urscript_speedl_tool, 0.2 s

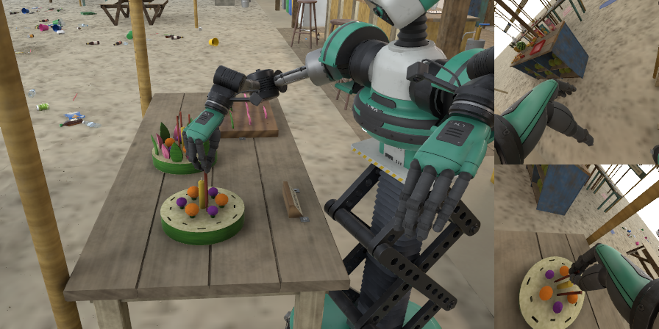R -101 471 919, -1 100 -2, -65 -2 -76, 0, tips 15 40 124, 24 51 125, 6 50 125, -10 40 63, -21 40 57. L 256 331 513, 1 100 0, 73 0 68, 96, tips 15 12 123, 21 -106 124, 4 -106 125, -13 -107 122, -28 -104 102. Base. Camera 612, 0 45 89, 100 0 0

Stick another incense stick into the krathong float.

speedl(in_tool([0.000, 0.000, 0.000, 0.00, 0.00, 0.00]), a=5) # right
rq_move(254) # right
set_thumb([0.000, 0.000, 0.000]) # right
set_index([0.000, 0.000, 0.000]) # right
set_middle([0.000, 0.000, 0.000]) # right
set_ring([0.000, 0.000, 0.000]) # right
set_little([0.000, 0.000, 0.000]) # right
speedl(in_tool([0.000, 0.000, 0.000, 0.00, 0.00, 0.00]), a=5) # left
rq_move(0) # left
set_thumb([0.000, 0.000, 0.000]) # left
set_index([0.000, 0.000, 0.000]) # left
set_middle([0.000, 0.000, 0.000]) # left
set_ring([0.000, 0.000, 0.000]) # left
set_little([0.000, 0.000, 0.000]) # left
set_base([0.000, 0.000, 0.00])
